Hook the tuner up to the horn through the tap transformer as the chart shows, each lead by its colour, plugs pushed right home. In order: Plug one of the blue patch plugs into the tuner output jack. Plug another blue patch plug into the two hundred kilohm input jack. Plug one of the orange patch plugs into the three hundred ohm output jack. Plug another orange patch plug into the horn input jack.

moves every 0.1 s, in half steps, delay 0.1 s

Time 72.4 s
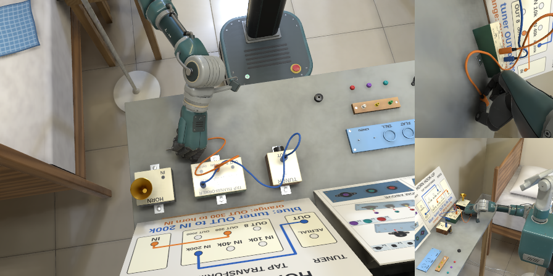C574 R469710304446583484529500404006t517531607i518560608m507543575r490540566l478539559e446676407

Rt500499500i500499500
R502500504t500501498i500497498m500500499r500500499
R501492502497506497500t500505497i501495497m500500497r500500497l501500498
R501480502492514493500t501507496i502493496
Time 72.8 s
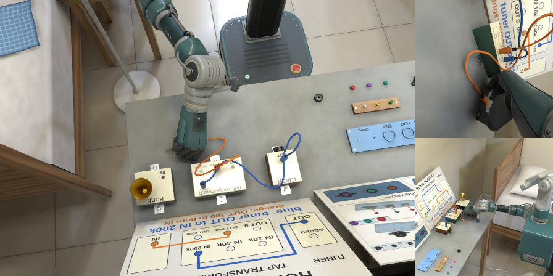C574 R469710304446583484529500404004t517532607i518558608m507543574r490540566l478539559e446676407

R501472502483524488500t501504498i501496498m500500497r500500497l501500497
R499474503476534480500t500501499i500498499m500500497r500500497
R498472501466544474500m500500497l500500498
R496468502459552468500m500500497r500500497l500500498
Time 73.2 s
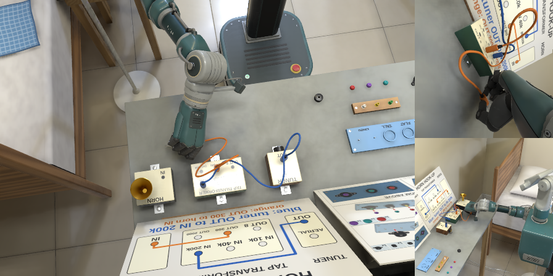C574 R469706304452586483511487401002t518533606i519558608m507544571r490540562l479540556e448679408

R496466500455554463500t500502499i501496498m500500497l500500498
R494466501453554460500t500503499m500500497r500501497l500501498e550550517
R491466500451552456500i501495497m500500497l500501498e555548515
R488466499451552454500t500504498m500500497r500501498l500501498e564548510
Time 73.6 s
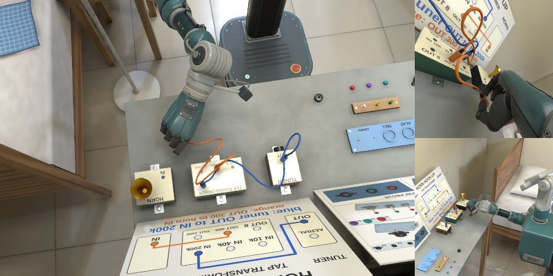C574 R468700303469590470466460415002t518534606i519558608m507544567r490540559l479540554e457690412

R489466496452550452500t501505497i501494496r500501498l500501498e572546503
R489468494453548449500i501493496m500501498e575540496
R485472491453548449500t500507497i501492496l500501499e578534489
R482474490455548450500t500507497r499501499e580526479
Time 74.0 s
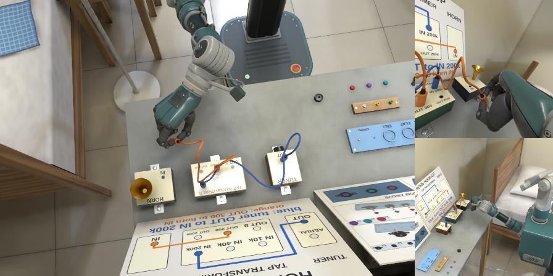C574 R466693302487584447424457451002t518534606i519558607m507544564r490542557l478541552e472700414

R484478490459546453500e577518471
R485480487462542456500t500506497e570510466
R489486485467536462500t500505498i501493497e559504466
R492492486473530470500t500503499i501495498r500501500e531496473
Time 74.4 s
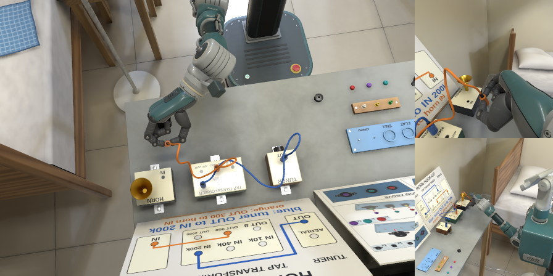C574 R462687298494568427402481491003t518534606i518558608m507545563r490542556l478542551e489704408

R495498489479524479500t501502499m500500501e505492482
R497498493487516486500i501496498r500500501l501499501e500494487
R500500496493508494500
Rm500500501r500499501
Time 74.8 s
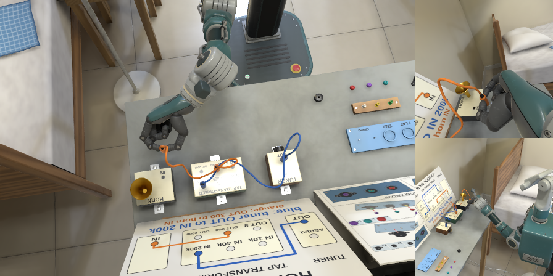C574 R460686295491557418401499510003t518533606i518558608m507545564r490543556l478542551e493703404

R503498501500500500500
hold
hold
R499498487
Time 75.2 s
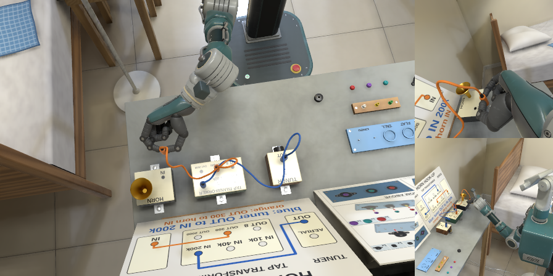C574 R460686294490556418401500512003t518533606i519558608m507545565r490542557l479541552e494703404

R498498470498500501500
R495500456
R494502452499500503500
R495504460
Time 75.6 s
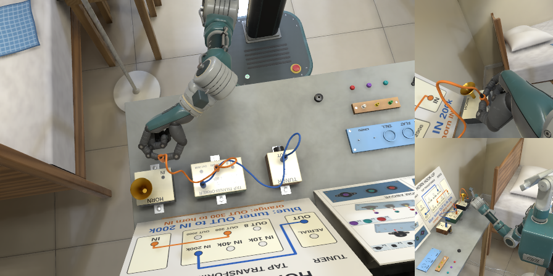C574 R460687288490556418401500512003t518533606i519558608m507545565r490542557l479541552e494701399

R497506475t500503498i501495497
R499502489t500502499i501496498r500501500
hold
hold
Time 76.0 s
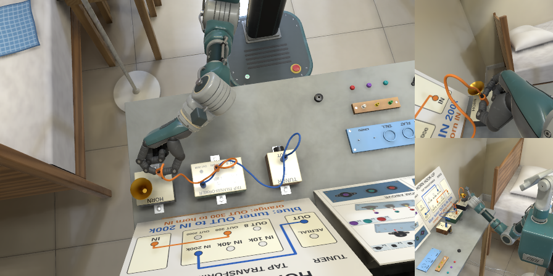C574 R459688282490556418401499511003t518533606i519558608m507545565r490542557l479541552e494699394

hold
hold
R503502501
R502504499
R503510501
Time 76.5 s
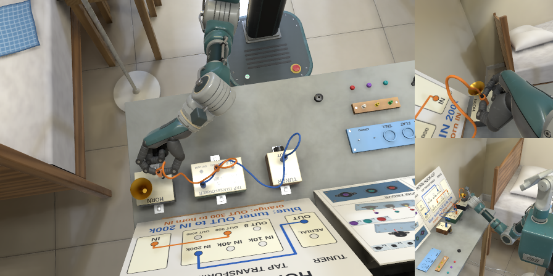C574 R459688281490556417401499511003t518533606i519558608m507545565r490543557l479541552e494699394

R501512502e492502506
R502514504
R501512502
R503508501
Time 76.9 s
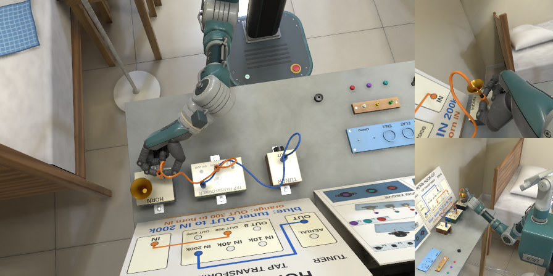C574 R459691281490556417401499512003t518533606i519558608m507545565r490543557l479541552e493699395

hold
R502498504
hold
hold
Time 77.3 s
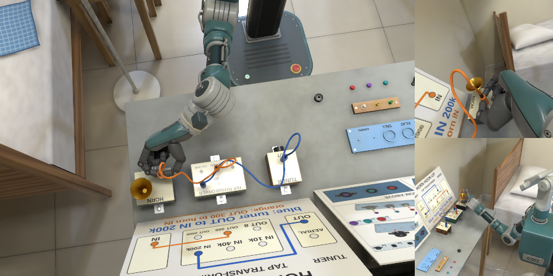C574 R459692281490556418401499511003t518533606i519558608m507545565r490543557l479541552e494699396

hold
R501500502508500499500t500503499i500495497m500500501r500499501l500500501
R500504500519500498500t501506497i501492495
R500508500523500496500t501508496i501490494m500500499r500500499l500501500
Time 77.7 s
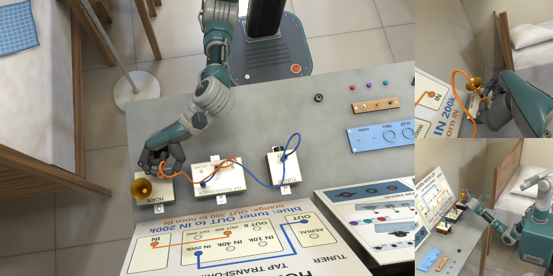C574 R459692281490558419401499511003t518533606i519558608m507545565r490542558l479541552e494699395

R503510501523500496500t501509496l500501499
R503514501518500496500m500500498
R503518501514500496500t501512494i503488493r500501499l500500499
Rt501514493i503486492
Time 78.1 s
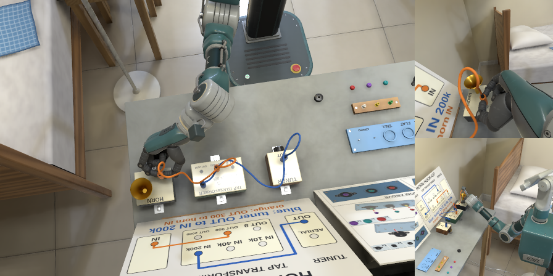C574 R459694281492570429401499511003t518533606i518558608m507545564r490542557l478542552e494696390

Rt501515492i503484490
Rt501517492i499483489
Rt503519490i503481487
Rt503520488i505480486
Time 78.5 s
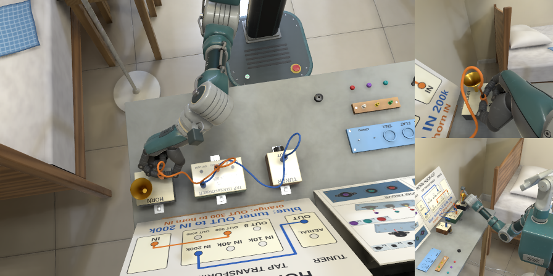C574 R459695281492571430401500511003t518534606i518558608m507545563r490543556l478542551e494696390

R503506501
R503510501
R502514504
R502522504
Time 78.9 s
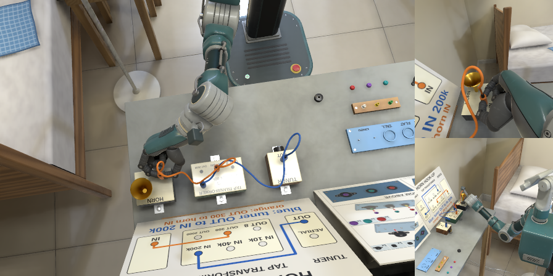C574 R459696281492571430401500511003t518533607i518558608m507545563r490543556l478542551e494696390

R503530503
R503536503
R503540501
R504530500
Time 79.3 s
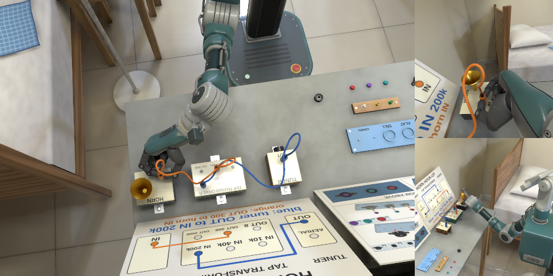C574 R459698282492571430401500511003t521533606i519557607m507545563r490543556l478542551e494697391

hold
hold
R503514501502500499500t499511495i502490495
R503508501500500500500t499500500i500499500
R501504502t500499500i500501500
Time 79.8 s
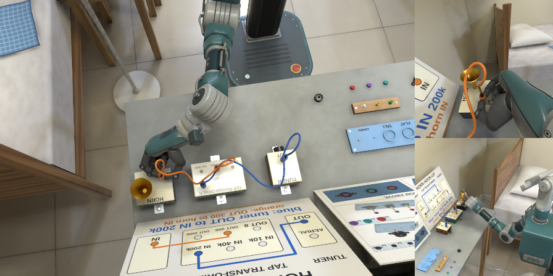C574 R459699282492571430401500511003t521533606i519557607m507545563r490543556l478542551e494697391

R501500502t500498500i500502500
R501496502t500497501i500502500
R501492506498500501500t500496501i499503500
R504486524t498492500i498509500m500499504r500498503l501498502e492508517
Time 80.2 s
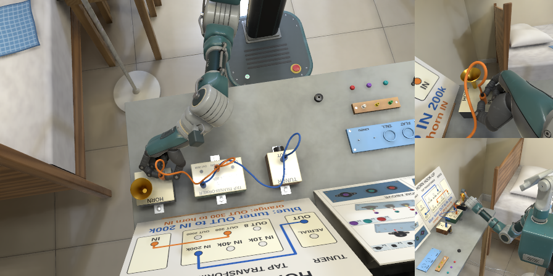C574 R459700282492571430401500511006t521531606i519559607m507545563r490543556l478542551e494697391

R508476547t497495499i499508500m500500506r500499503l500499503e491514528
R509458564m500500506r500498507l501498506
R510446570t498500500i500502500m500500506
R512436569m500499505r500500504l500500503
